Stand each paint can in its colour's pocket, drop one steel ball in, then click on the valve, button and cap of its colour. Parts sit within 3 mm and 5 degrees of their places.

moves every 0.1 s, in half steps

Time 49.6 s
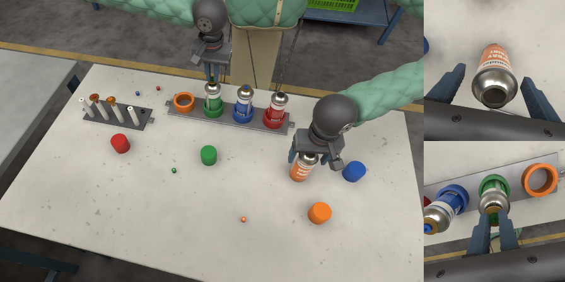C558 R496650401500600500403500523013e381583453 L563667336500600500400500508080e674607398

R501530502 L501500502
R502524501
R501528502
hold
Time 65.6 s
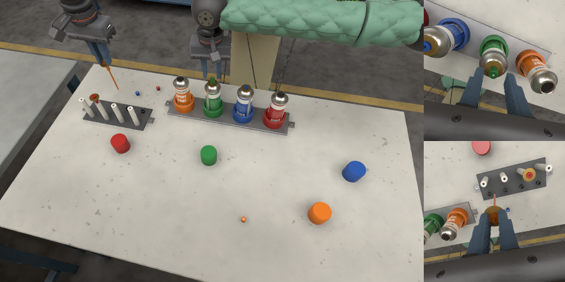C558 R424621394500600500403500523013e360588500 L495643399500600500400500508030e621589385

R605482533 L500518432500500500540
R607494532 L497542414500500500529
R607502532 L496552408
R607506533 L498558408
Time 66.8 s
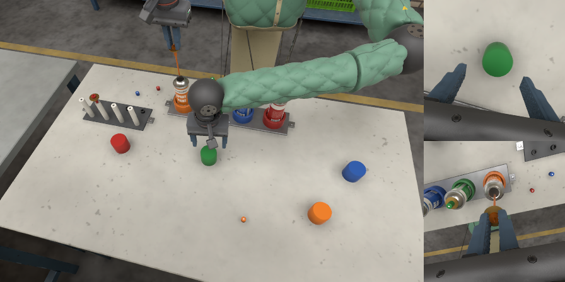C558 R469622407500600500403500523013e367579480 L493670352500600500400500508078e616605383

hold
hold
hold
R504514501 L499506502
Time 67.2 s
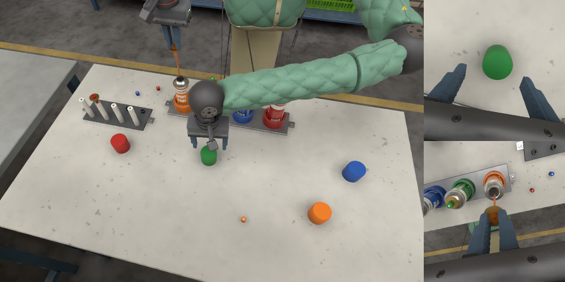C558 R469622407500600500403500523013e367579480 L493670352500600500400500508078e616606383

R504536501 L498520501
R504564501e498524493 L496538501
R502584501e498528493 L496550499
R503590503 L498556501
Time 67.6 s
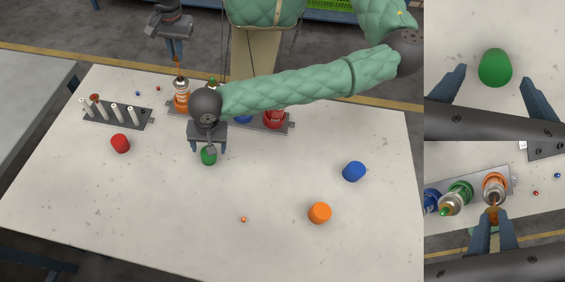C558 R469634407500600500403500523013e367583480 L492678351500600500400500508078e614609383

R503586505500500500500 L501550502
R503568503 L503536503
R503548503 L503522503499500502468
R503536503
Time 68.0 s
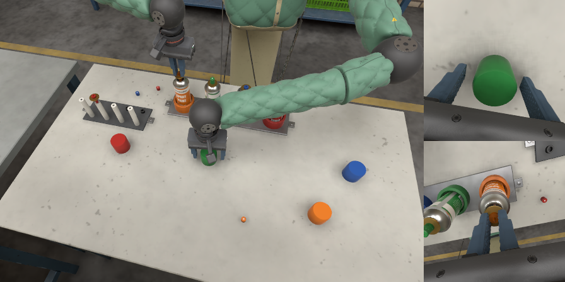C558 R469649407500600500403500523013e366589479 L492686351500600500400500508078e614614384

R503532503e502510492 L501500502
R502526501
R502530501
R501532502
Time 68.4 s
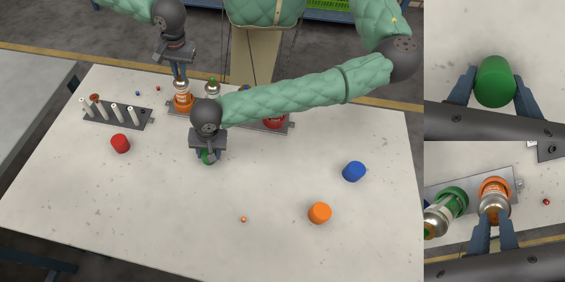C558 R469652407500600499403500523013e366589479 L492687352499600500400500508049e614614384

R501530502
L501498498500500500497
L502496501500500500497
L502496501
hold
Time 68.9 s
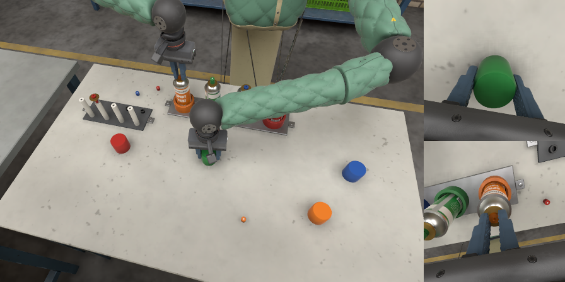C558 R469652407500600499403500523013e366589479 L492687351500600500400500508049e614615384

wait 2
R501514502
R501500502502500501517
R501498502
R503498503
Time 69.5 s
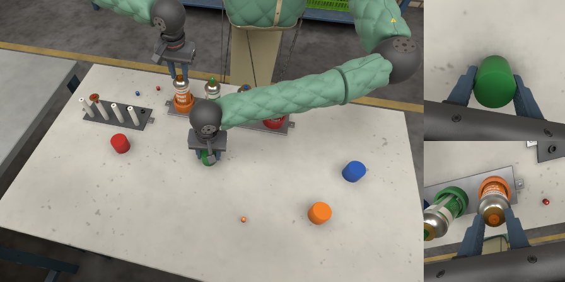C558 R469652407500600500403500523030e366590479 L492687351500600500400500508049e614615384

hold
L503494505
L503480505
R503494503 L503460505
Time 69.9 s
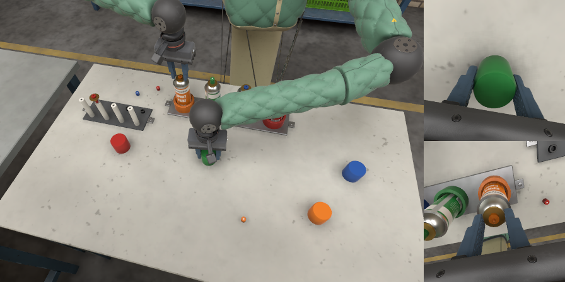C558 R469652407500600500403500523030e366589479 L492686351500600500400500508049e614614384

R503482503 L504430509e490462497
R501466502e504498495 L503408518e494454498
R495452505e495488509 L504394530
R483450510e495486519 L506400545
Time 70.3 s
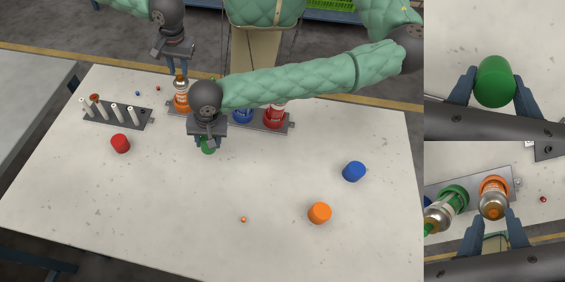C558 R468647407500600500403500523030e366588480 L492669355500600500400500508049e616604383

R460468516 L506406560
R438494522 L505414572
R421522530 L506424583
R414540533 L507430589
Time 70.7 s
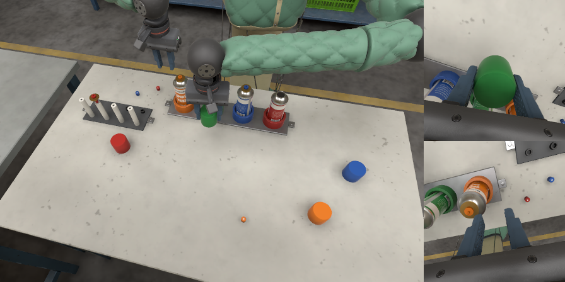C558 R457645411500600500403500523030e361591493 L493651368499600499400500508049e619595384

R414552533 L510438594
R419554532 L511444596
R421556530 L510452598
R421558530 L510462594e493478502
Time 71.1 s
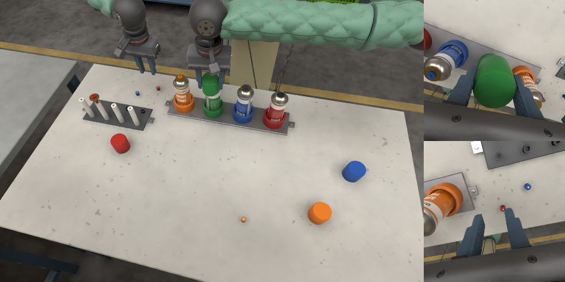C558 R439657418500600500403500523030e357600513 L495640388499600499400499508049e622588385

R424564529 L507484579
R429568526 L506506562
R445568520 L505520536
R463562513 L502522515
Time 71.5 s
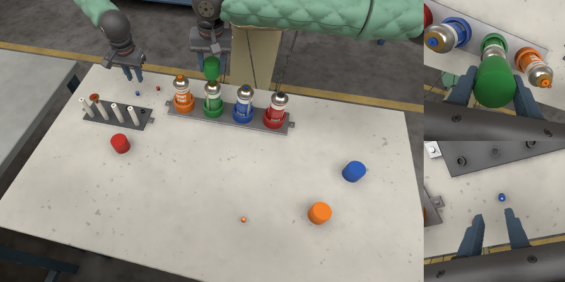C558 R424671423500600500403500523030e356605528 L496640401500600500400500508049e621587385

R483548508 L503516505
R495530505
R501512504
hold
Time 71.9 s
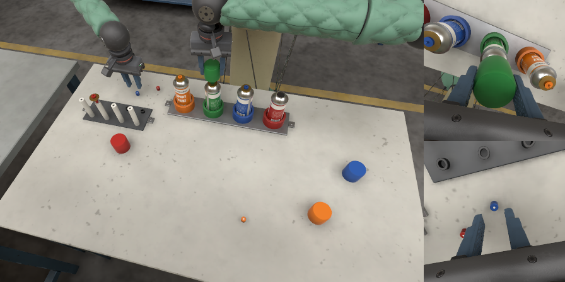C558 R421679424500600501403500523030e356606530 L496642401500600500400500508049e621588385

hold
R502496501
hold
hold
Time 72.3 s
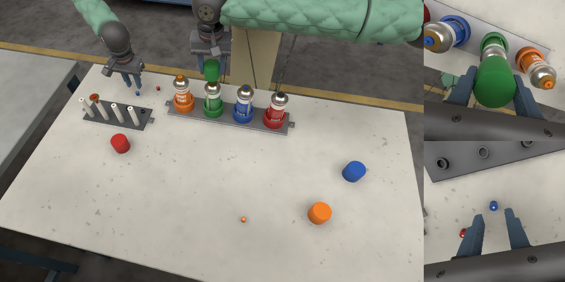C558 R421679424500600500403500523030e356606530 L496642401500600500400500508049e621588385

L504498501
R502496501 L504498501
hold
hold
hold
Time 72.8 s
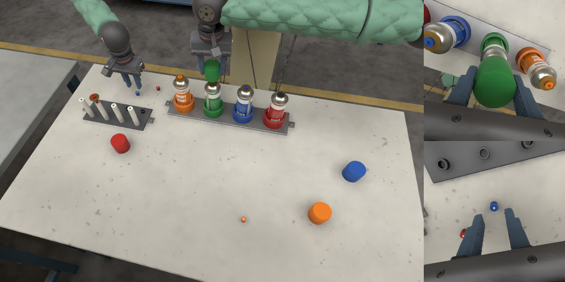C558 R421679423500600500403500523030e356606530 L496642401500600500400500508049e621588385

R502510501 L501514502
R502522501 L501532504500500500490
R502536501 L501546504
R501542502 L501548502
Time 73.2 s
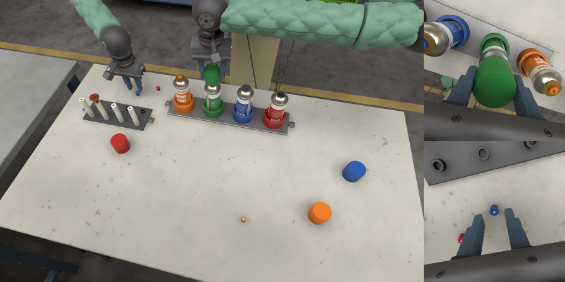C558 R421683423500600501403500523030e356606529 L496648401500600500400500508049e621591384

R501536502 L501544502
R503522503 L503534503
R504508501 L503526503
L503524503
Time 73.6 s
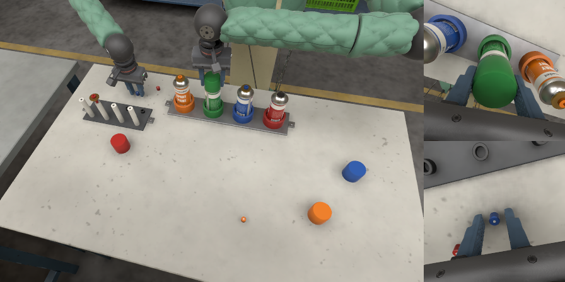C558 R421689423500600500403500523030e356607527 L496654401500600500400500508051e621595384

L501526502
hold
hold
R502498501500500500470
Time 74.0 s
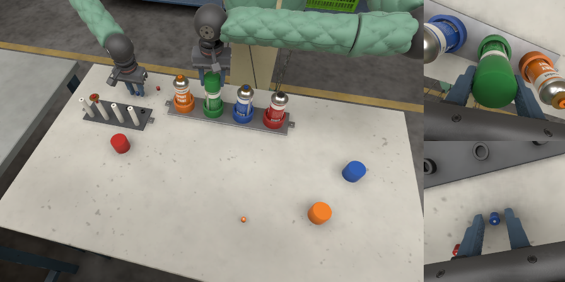C558 R421689423500600500403500523030e356607527 L496654401500600500400500508052e621595384

hold
L503526503500500500500
hold
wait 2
L501510502
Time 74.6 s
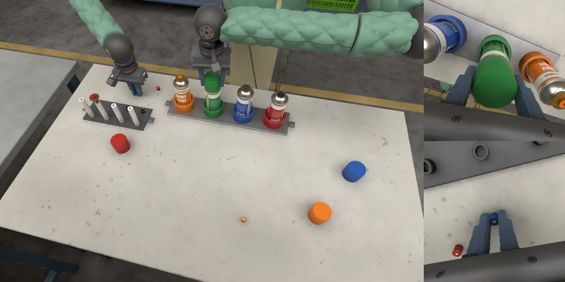C558 R421689423500600500403500523013e356607527 L496655401500600500400500508052e621595384

L501500502500500500523
L501496502
R501496502 L503496503
hold
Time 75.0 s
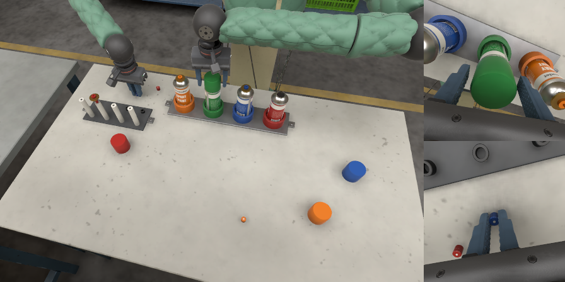C558 R421689423500600501403500523013e356607527 L495655401500600500400500508075e621595384

hold
hold
R501494502 L501494502
R501480502 L502480501
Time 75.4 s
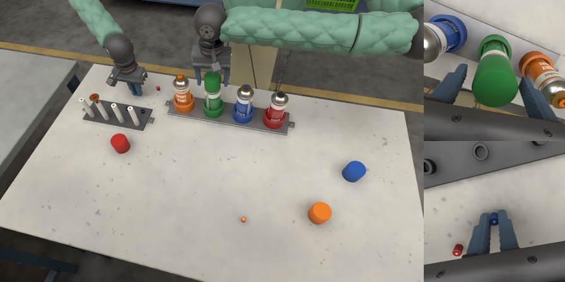C558 R421689423500600500403500523013e356607528 L496654401500600500400500508075e621595384

R504458501 L502462501
R511426499 L502442501
R518400497 L503434497500500500460e495466503
R531388494 L508444479500500500460
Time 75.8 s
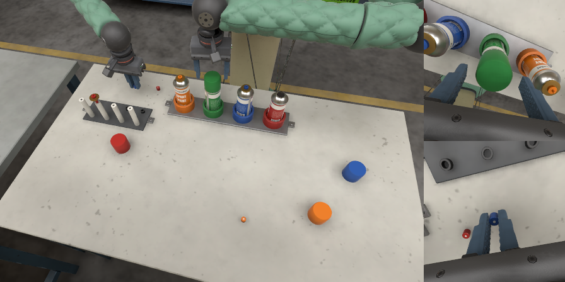C558 R423676423500600500403500523013e356606528 L496644401500600500400500508075e621589385

R544392489 L514468456500500500460
R561400483e502470438 L520500429500500500465e502506501
R574410479 L523522407e517524498
R587418476 L524534399e515534498
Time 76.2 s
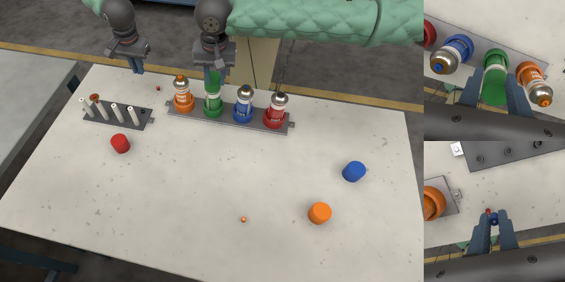C558 R434655420500600500403500523013e356601518 L499642387500600500400500508032e625588385

R598430477e515458398 L526538399e511536497
R602444476e521454394 L523538403e503530497
R607452473e528454383 L525540401
R609466474e535458381 L525540403
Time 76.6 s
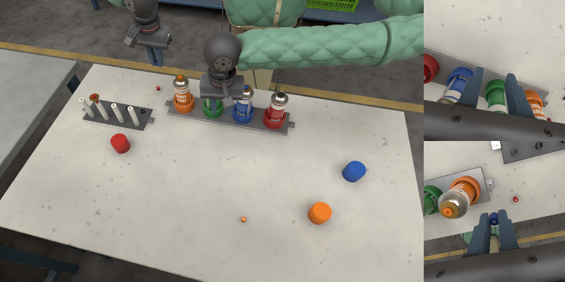C558 R454643414499600500403499523013e360591497 L503651366500600500400500508032e629594385

R612472471e542460379 L523538401
R614478471e547462380 L523540403
R616480472e556464379 L523540401
R614482471e563466383 L523538403
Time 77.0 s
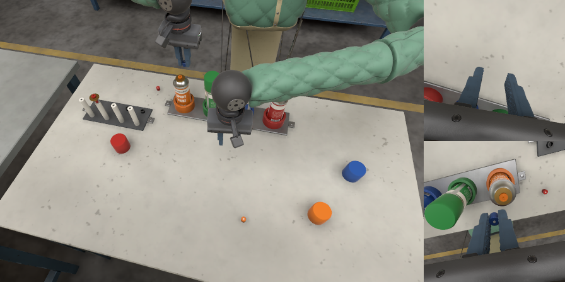C558 R477639407499600501403499523013e370582472 L508660345500600500400500508032e628599384

R614484471e569468386 L523538403
R616484470e577470386 L523540401
R616484472e579474393 L523538401
R616488472e584478397 L524540399
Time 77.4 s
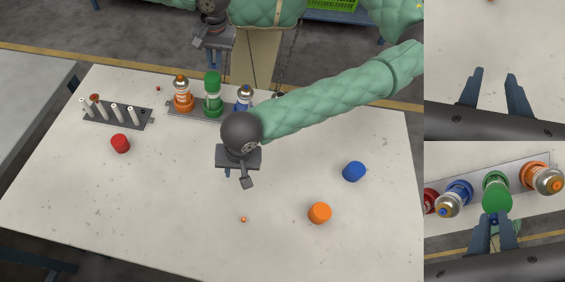C558 R500636401499600501403499523013e386574450 L512669324500600500400500508032e624604384

R609498472e584490405 L524538405
R596514476e577500417 L522534413
R578530482 L517528424
R546532490 L512520447
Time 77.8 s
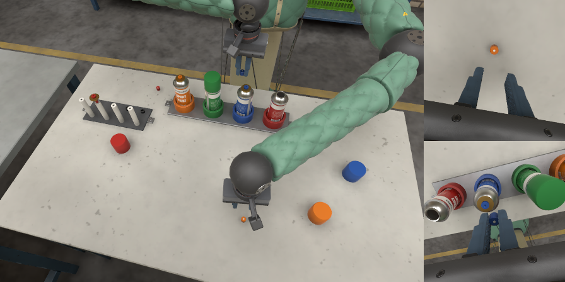C558 R520639395499600501403499523013e401572433 L517677305500600500400500508032e617609383

R521528498 L507510469
R506516502 L503502488
L501496498
hold
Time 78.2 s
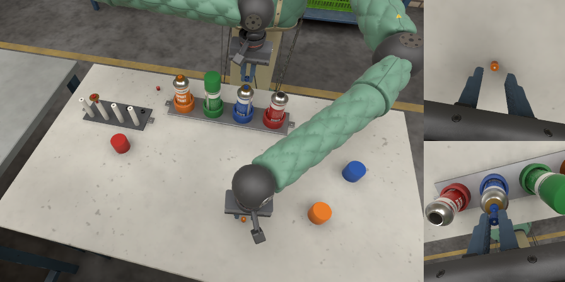C558 R522643395500600500403500523013e403574431 L517679300500600500400500508032e614610384

hold
R502508501 L501508502
R501520502 L501522502
R501526502 L501538502
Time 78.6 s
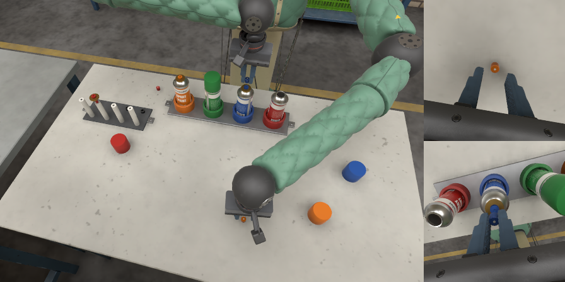C558 R522646395500600500403500523013e403575430 L518681300500600500400500508032e614611384

R501524502 L501542502
R503520503 L501536502
R503518503 L501522502
R503520503 L501506502
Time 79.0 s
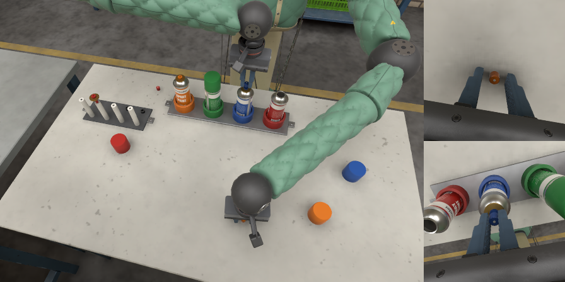C558 R522649395500600500403500523013e403578429 L517689300500600500400500508032e613615384

R503524503e500518494
R503522503e502514494
L501498502500500500468
hold
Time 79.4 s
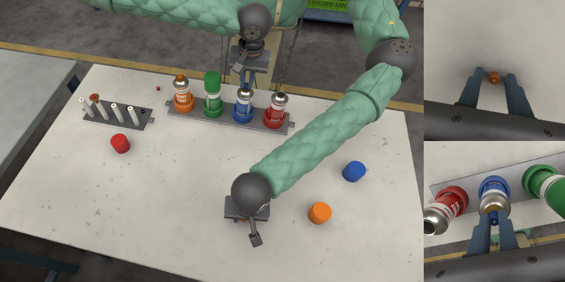C558 R522651395500600500403500523013e403578429 L517689300500600500400500508032e612616384

hold
L504496501
hold
hold
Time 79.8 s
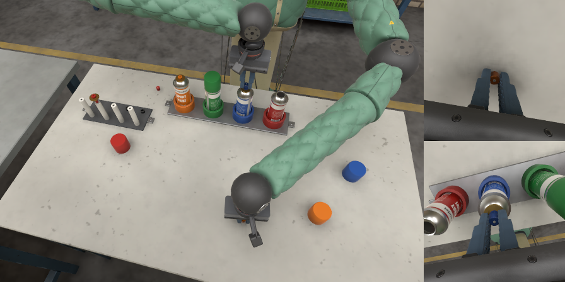C558 R522651395500600500403500523013e403578429 L517689300500600500400500508013e613616384

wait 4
L501496502
hold
hold
R503506503
R503496503500500500517
R503494503
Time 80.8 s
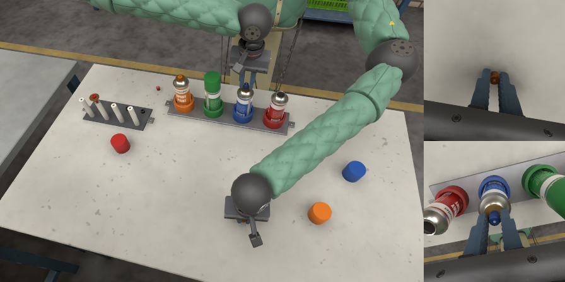C558 R522651394500600500403500523029e403578429 L517689300500600500400500508013e613616384

hold
hold
hold
hold
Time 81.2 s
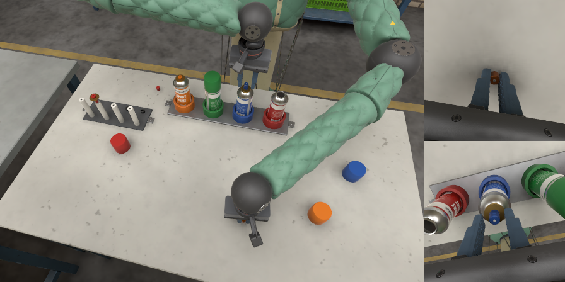C558 R522650395500600500403500523030e403577429 L517689300500600500400500508013e613616384

R501494502
R501480502
R499460502500500500495 L501494502
R487444503 L501478504
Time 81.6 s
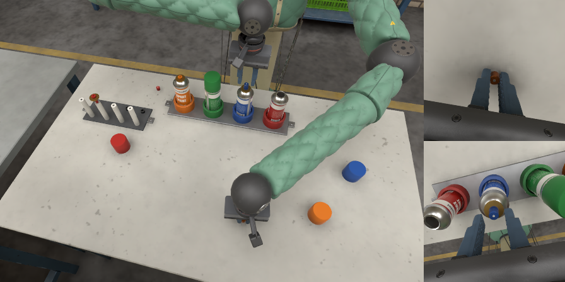C558 R522645395500600500403500523030e403576430 L517689300500600500400500508013e613616384

R466438503e473482530 L499460510
R433450502e448492552 L489442532
R404466501e432510568 L478434556
R387488502e423528578 L466438580
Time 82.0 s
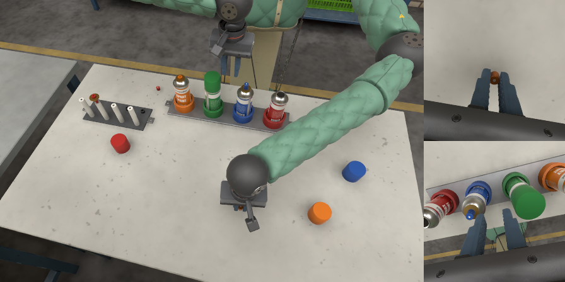C558 R506637395500600500403500523025e393573441 L514678308500600499400500508013e616610383

R385502502e426534579 L461448591
R384512499e430538580 L458458600
R388514498e440540577 L458460599
R388514498e445534578 L458460599
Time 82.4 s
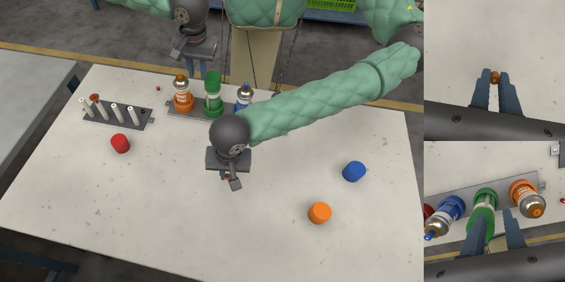C558 R482639394500600500403500523025e377580460 L505669328500600499400500508013e619605384

R387514502e449534581 L460460601
R385514502e453536580 L459460603
R385514502e460536576 L457458602
R388514500e465532573 L456458600
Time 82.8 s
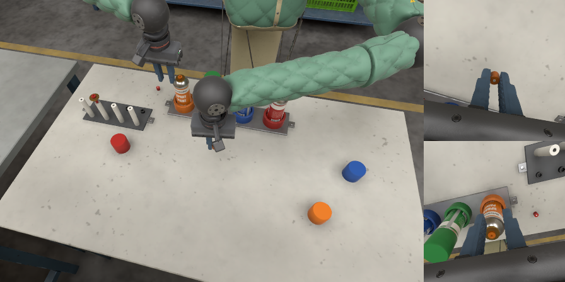C558 R458643394500600500403500523025e367586478 L496661349500600499400500508013e619600384

R386514500e470532571 L456458600
R388514500e476526566 L458460600
R386514500 L458460600
R385514502 L458460600
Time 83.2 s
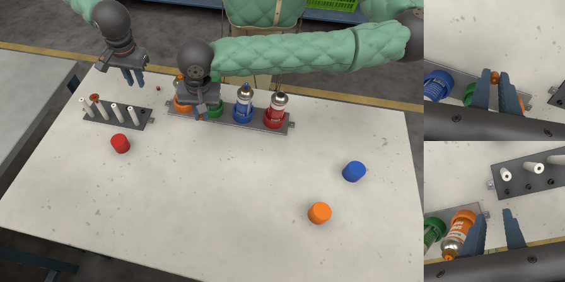C558 R434646394500600500403500523025e361592495 L486653369500600499400500508013e613596384

R388512500 L458458599
R388514500 L458460600
R388514500 L458460600
R396512501 L458460600
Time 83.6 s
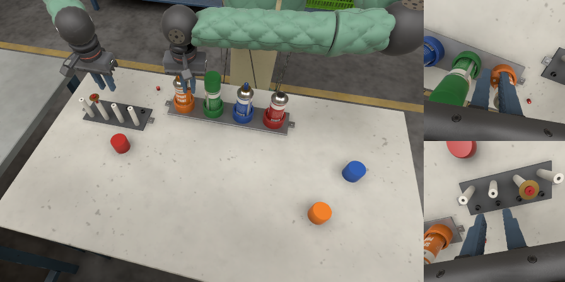C558 R410650394500600500403500523025e358597507 L477645389500600499400500508013e605591384

R408510502e497504526 L458460599
R437506501e499498510 L466474586
R463500500e499500502 L472486571
R485498500e500506494 L483502545
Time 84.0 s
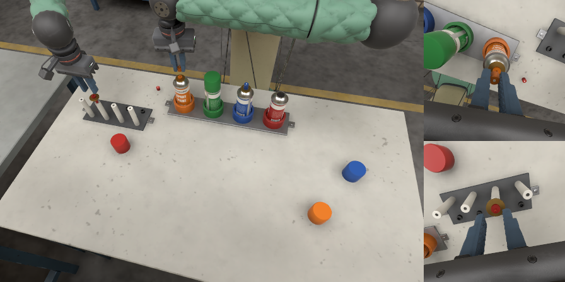C558 R398652394500600500403500523025e357598513 L470641406500600499400500508013e596588385

R498498501e500504492 L491512525
Re501502490 L500512508
hold
L503498503
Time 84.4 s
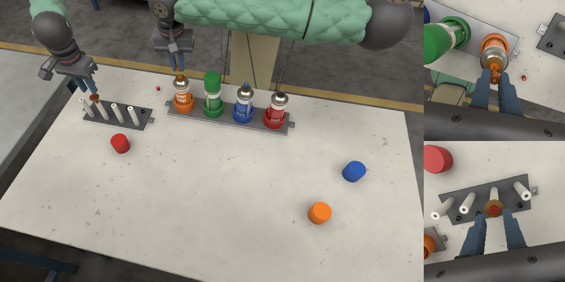C558 R398652394500600500403500523025e357599513 L469643407500600500400500508013e594589385

hold
hold
hold
R503496503
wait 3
R504512501 L502508501
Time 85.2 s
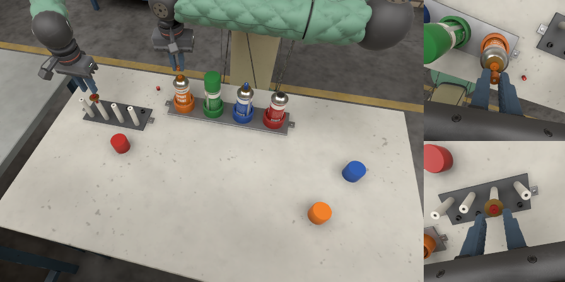C558 R398652394500600500403500523025e357599514 L469643407500600500400500508013e594589385

R504528501 L502520501
R502534501 L502526501
R502526501 L502524501
R503514503 L503520503
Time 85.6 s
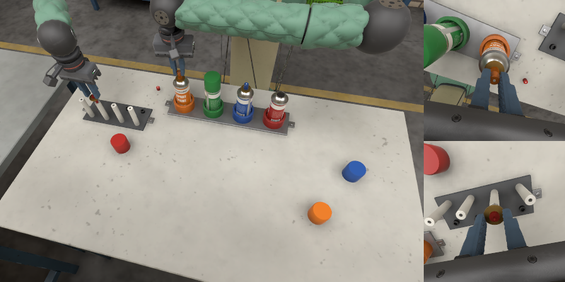C558 R398658393500600500403500523025e357600513 L469648407500600500400500508013e594591385

R503502505500500500475 L503518503
L503520503
R502498501 L503524503
hold
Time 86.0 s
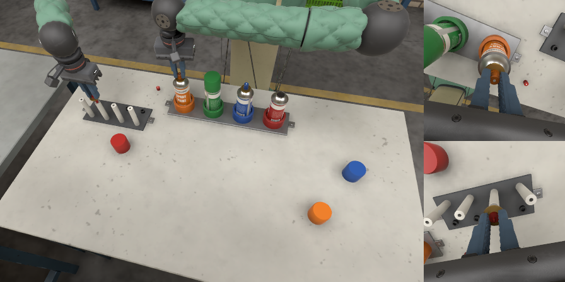C558 R398659394500600500403500523013e357600513 L469650407500600499400500508013e594593385

hold
hold
L503518503
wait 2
L503506503
R502494501 L503496503500500500517
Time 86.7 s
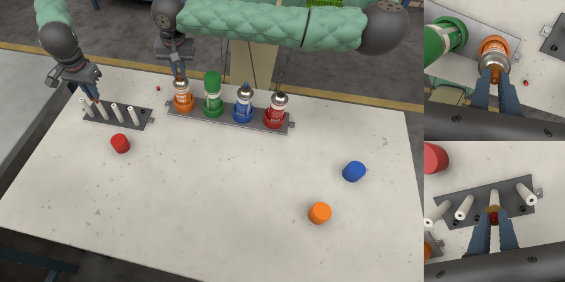C558 R398659394500600501403500523013e357600513 L469651407500600499400500508013e594593385

R502480501 L503494503
R501456502
R503418503
R505390504e503478488 L505492504500500500500
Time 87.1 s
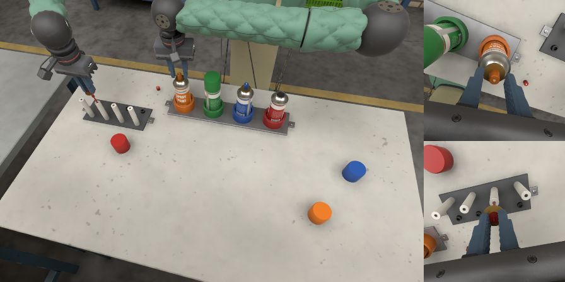C558 R398649394500600500403500523013e357599513 L469650407500600500400500508030e594593385

R507376504e503474482 L503478503
R512376503e504474476 L504460501500500500540
R533390501e508468465 L514436495500500500540
R560410500 L530430488500500500527
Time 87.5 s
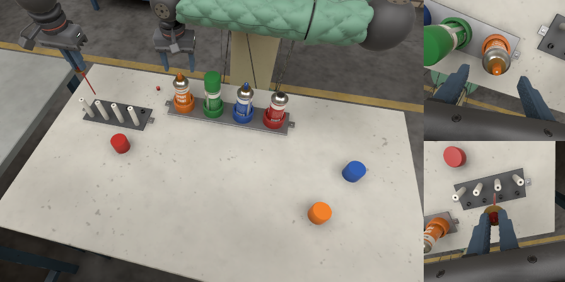C558 R402626394500600500403500523013e357594511 L471642406500600500400500508070e595589385

R590426498 L557436472
R609444497 L581456460e571480497
R621464498 L598484452e588500495
R623476498 L603498449e590510498
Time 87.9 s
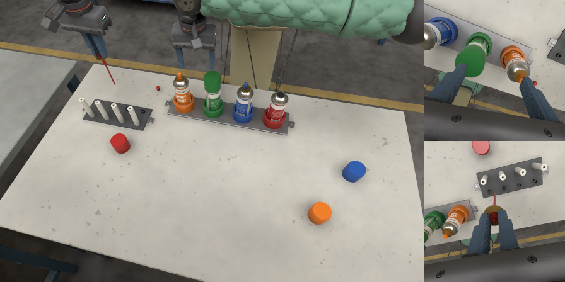C558 R424616393499600500403499523013e360587500 L487634398500600500400500508078e611584385

R618486499 L601514451
R619490497 L599520450
R619492497 L598526452
R621494498e534466420 L601528451
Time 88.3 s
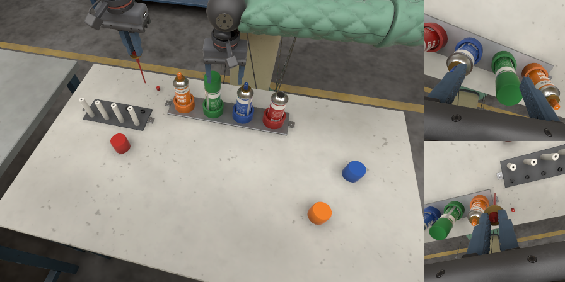C558 R448614392500600500403500523013e365581486 L507639387500600500400500508078e632588386

R621494498 L601528451
R622492500498500499500 L601528451
R623496498e547472413 L601528451
R623496498e553468411 L601530451
